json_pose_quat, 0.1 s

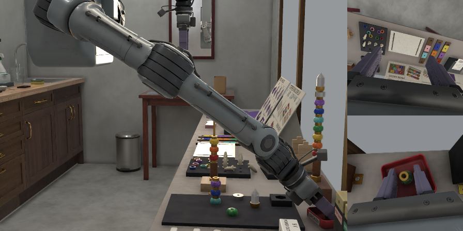R 707 -225 825, 71 8 -70, 11 -99 0, 37. L 295 445 1233, 0 0 -100, 0 100 0, 94. Base. Camera 409 -1334 1242, -9 98 -15, 100 9 0
{"right": {"position": [0.707, -0.225, 0.825], "rotation": [0.020, -0.920, -0.051, -0.389], "gripper": 0.037}, "left": {"position": [0.295, 0.445, 1.233], "rotation": [0.000, 0.000, -1.000, 0.000], "gripper": 0.094}, "base": [0.000, 0.000, 0.000]}

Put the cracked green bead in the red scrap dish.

{"right": {"rotation": [0.020, -0.919, -0.050, -0.390], "gripper": 0.042}, "base": [0.000, 0.000, -0.001]}
